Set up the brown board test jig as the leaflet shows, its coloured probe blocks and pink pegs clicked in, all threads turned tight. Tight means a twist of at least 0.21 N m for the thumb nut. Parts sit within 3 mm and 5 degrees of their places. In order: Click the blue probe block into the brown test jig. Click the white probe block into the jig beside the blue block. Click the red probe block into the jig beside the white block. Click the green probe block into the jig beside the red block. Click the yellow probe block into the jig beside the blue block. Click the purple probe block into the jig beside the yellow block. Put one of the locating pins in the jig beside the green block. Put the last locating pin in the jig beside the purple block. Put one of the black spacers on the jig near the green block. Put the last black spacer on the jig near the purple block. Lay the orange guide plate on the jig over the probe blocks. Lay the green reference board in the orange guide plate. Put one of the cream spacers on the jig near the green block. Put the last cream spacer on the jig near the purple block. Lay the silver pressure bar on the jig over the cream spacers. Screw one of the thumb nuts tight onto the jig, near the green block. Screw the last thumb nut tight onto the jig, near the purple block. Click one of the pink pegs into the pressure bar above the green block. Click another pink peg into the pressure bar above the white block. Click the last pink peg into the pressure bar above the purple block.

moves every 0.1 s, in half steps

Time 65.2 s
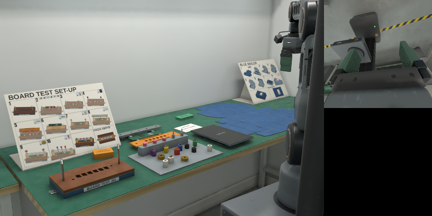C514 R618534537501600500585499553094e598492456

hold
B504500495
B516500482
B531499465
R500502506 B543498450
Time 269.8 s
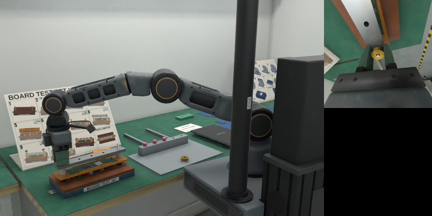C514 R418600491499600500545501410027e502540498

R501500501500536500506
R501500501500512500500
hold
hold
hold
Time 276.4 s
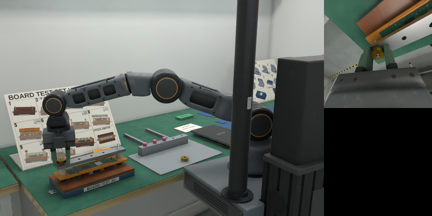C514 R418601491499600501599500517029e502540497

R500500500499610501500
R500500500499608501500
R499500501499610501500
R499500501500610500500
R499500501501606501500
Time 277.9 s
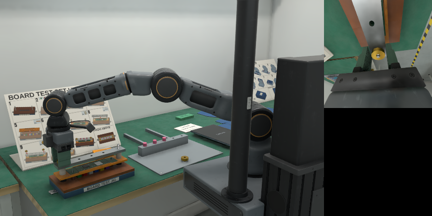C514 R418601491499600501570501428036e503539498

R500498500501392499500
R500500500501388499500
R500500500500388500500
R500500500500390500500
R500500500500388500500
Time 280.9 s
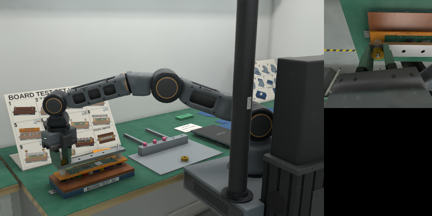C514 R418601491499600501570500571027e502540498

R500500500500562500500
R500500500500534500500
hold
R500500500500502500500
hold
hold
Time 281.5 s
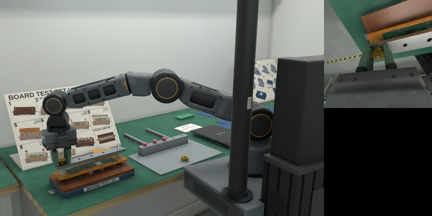C514 R418601491499600501584500554027e502540497

R500500500499512501500
R500500500499524501500
R500500500500528500500
R500500500500528500500
R500500500499530501500
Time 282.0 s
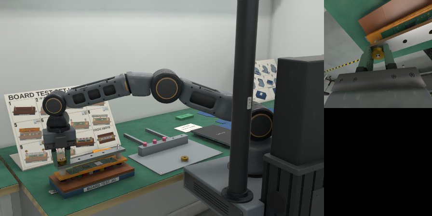C514 R418601491499600501593500537027e502540497

R500500500499530501500
R500500500500530500500
R500500500500530500500
R500500500500530500500
R500500500499528501500
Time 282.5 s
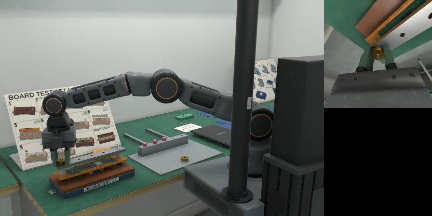C514 R418601491499600501600500510027e502540498

R500500500499522501500
R500500500500514500500
R500500500500496500500
hold
hold
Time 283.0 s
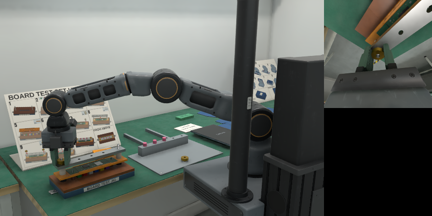C514 R418601491499600501600501503027e502540498

hold
hold
R500500500500498500510
hold
R500498500
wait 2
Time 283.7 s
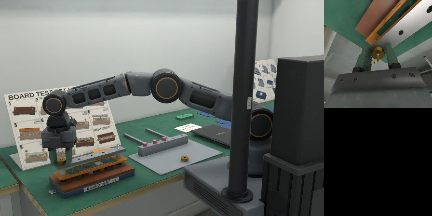C514 R418601491499600501600501504037e502540498

hold
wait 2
R501484501
R504466502
R518452508500492500500
R534452518500484500500
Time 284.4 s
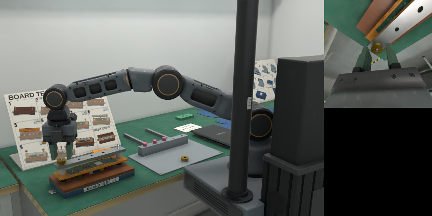C514 R420594492499600501600501506037e504535498

R556462530500474500500
R574478539500464500500
R584490543500460500500
R584496543500460500500
R582502542500460497500
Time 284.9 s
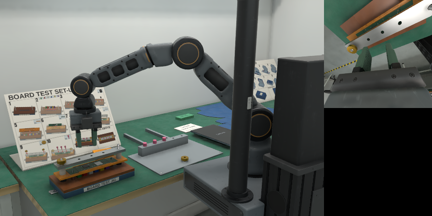C514 R439589502498600500593501538037e521513503

R584504543500462497507
R584506543500462500500
R582508545500460500500
R581510543501462499500
R581512543501462499500
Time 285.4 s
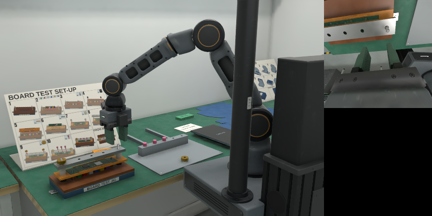C514 R462591514499600500572501569044e537501507

R582512542500462497500
R582514542500462497500
R581516543501462499500
R581516543500462500500
R581518543500462500500
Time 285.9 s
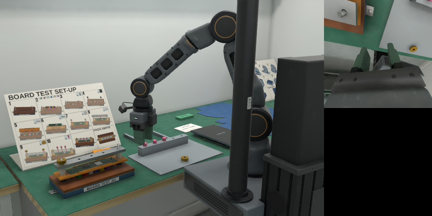C514 R485595526499600500543500590044e551496509

R581520543501462499500
R581522543501462499500
R580524542500462500500
R580528542500462500500
R578534540501462499500
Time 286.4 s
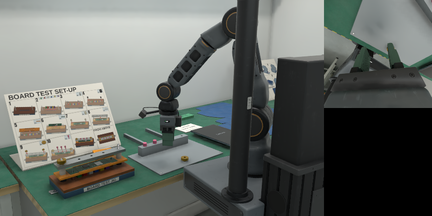C514 R507602537499600500507500600044e561493510

R570544537501466499500
R559550533501472499500
R540550521501482499500
R521544511501490499500
R507530505
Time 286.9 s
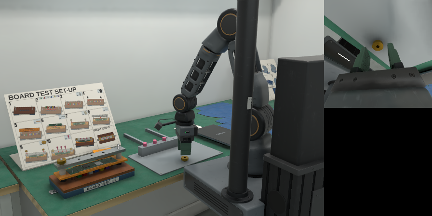C514 R521615544500600500485500599044e558495516

R501516501
R500506500
hold
hold
R500500500
R500502500
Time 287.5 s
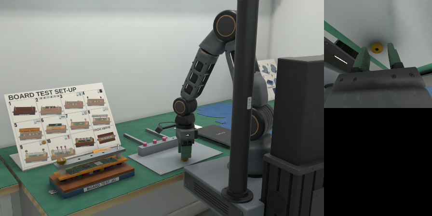C514 R521617545500600501485499599044e556495517

R500514497
R502524496
R500522497500502500500
R500514500
R500508500
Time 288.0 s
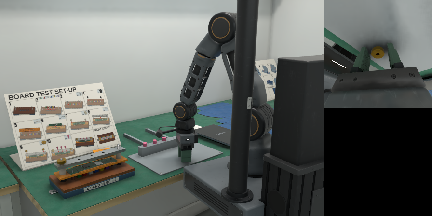C514 R521621544500600501485499599044e552497520

hold
hold
R500498500500500500473
R500500500
hold
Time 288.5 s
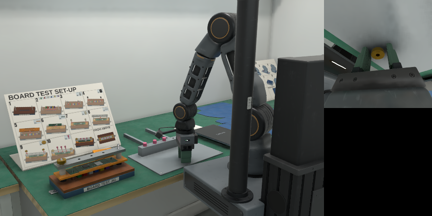C514 R521622544500600501486499599035e552497520

hold
hold
hold
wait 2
R500488500
R500472500500498500500
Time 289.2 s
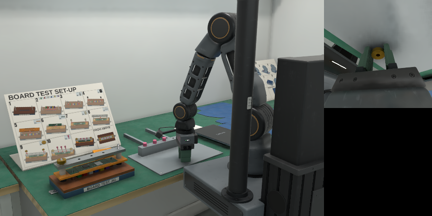C514 R521621544500600501486499599029e553497520

R493448498500494500500
R482426495500486500500
R464424486500468500500
R446436481500452500500
R433452479499444499500
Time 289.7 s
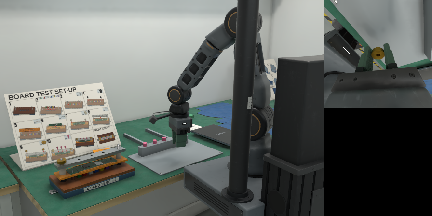C514 R514604541500600501463499593029e563493510

R428462479497440500500
R425470476499436501500
R425476476500436500500
R425480476500436500500
R425484476499436501500
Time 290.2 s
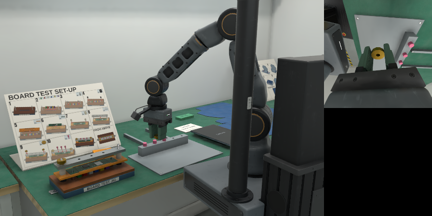C514 R493595535500600501417500556029e556494510

R426486474499436501500
R425488476499436501500
R425490476499436501500
R425492476500436500500
R428496476501438501500
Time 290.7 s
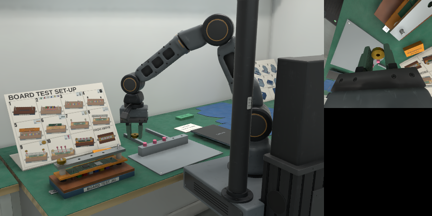C514 R473592528501600500400501498029e543499511

R431502476500440503500
R446510481499454501500
R464514489500470500500
R482510495500484500500
R494506500
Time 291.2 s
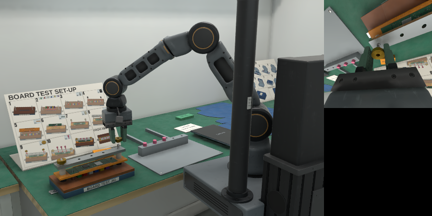C514 R460594523500600501408501460029e533504510

R500504500
hold
hold
hold
R501500501
R503504500500500503500
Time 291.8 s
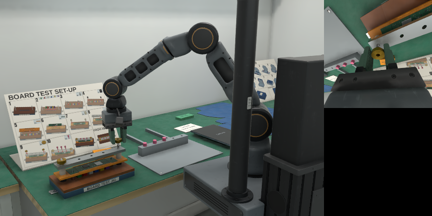C514 R460595523500600500408500460029e532504511

R503506500
R501508501
R499510501
R500510500
R500510500
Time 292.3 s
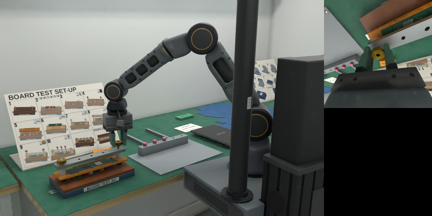C514 R460598523499600500408499460029e532505511

R500510500
R500510500
R500508500
R501506501
hold
R500500500
hold
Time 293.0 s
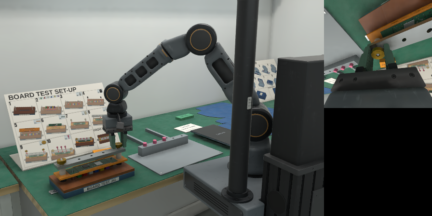C514 R460599523499600500408499460028e531505511

hold
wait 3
R501500501500526500500
R501500501500554500500
R501500501500580500500
R501500501500600500500
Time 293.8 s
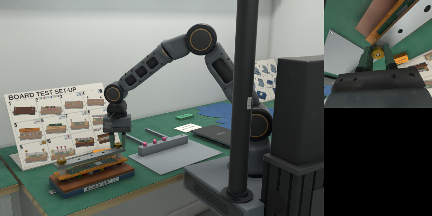C514 R460599523499600501400499506028e531505511

R501500501499608499500
R501500501499610499500
R501500501500610500500
R501500501500612500500
R501500501499610499500
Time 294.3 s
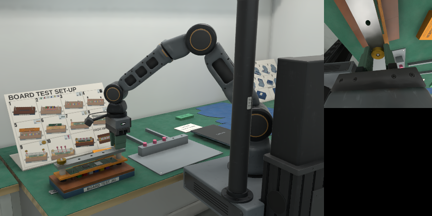C514 R460599523499600501455499590028e531505511

R501500501500610500500
R501500501500612500500
R501500501499610501500
R501500501499608501500
R501500501497612500500
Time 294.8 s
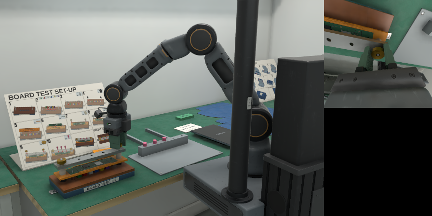C514 R460600523499600501555500583028e531505511

R501500501499612499500
R501500501500610500500
R501500501500612500500
R501500501500610500500
R501500501500608500500
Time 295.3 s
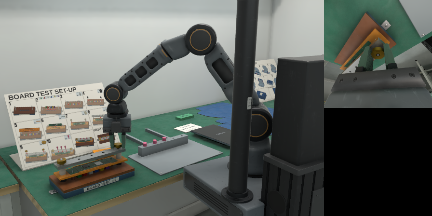C514 R460600523499600501600501493028e531505511

R501500501500610500500
R501500501500610500500
R501500501500612500500
R501500501500612500500
R501500501499606501500
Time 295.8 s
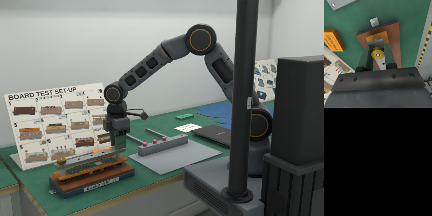C514 R460600523499600501544501410028e531505511

R501500501499588501500
R501500501500566500510
R501500501500538500505
hold
hold
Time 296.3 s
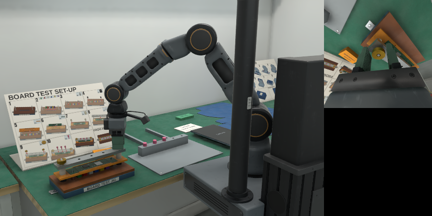C514 R460600524499600500504500400036e531505511

hold
hold
R500500500500496500503
R500500500500474500500
R500500500500448500500
